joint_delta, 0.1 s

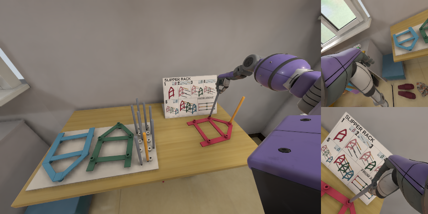R joints 74 87 -54 57 103 -50 -22, 443 -683 243, 4 -1 -100, 97 -23 4, 1, tips 16 35 124, 16 59 125, 7 45 62, -10 43 55. L joints -1 60 72 125 83 -105 7, 295 456 366, 0 0 -100, -100 0 0, 96, tips 15 12 123, 21 -106 124, 4 -106 125, -13 -107 122. Torso joints 470. Base. Head -34 38. Camera 139 -48 592, 65 -44 -62, -56 -83 0

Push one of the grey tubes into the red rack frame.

R493499497499507509497499t502510497i502490497m500500501r500500500 B500500500
